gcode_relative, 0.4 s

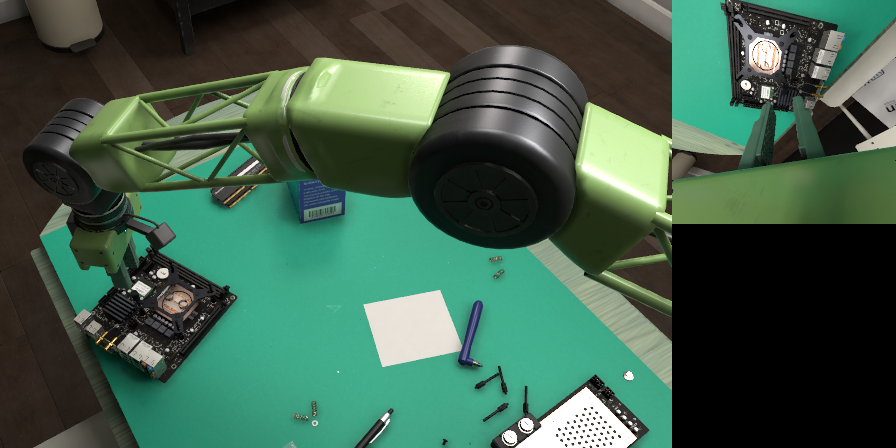R 1133 225 107, 0 0 -100, -42 91 0, 24. Base. Camera 627 535 884, 31 -54 -78, -85 -52 2

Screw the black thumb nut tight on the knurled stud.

G91 G1 X-0.2 Y0.0 Z27.6
